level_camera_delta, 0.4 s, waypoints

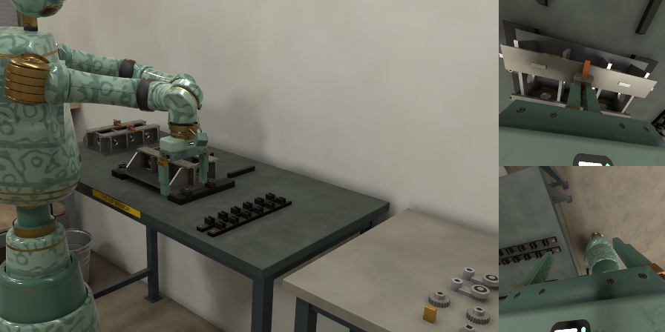R -143 462 1221, 0 100 0, -68 0 -73, 110. L -210 538 1779, 0 100 1, 74 0 -67, 7. Base. Camera 650, 1 32 95, 100 -3 0

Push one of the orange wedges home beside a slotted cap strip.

R500500500500499500500 L501500500499501499517 B500500500
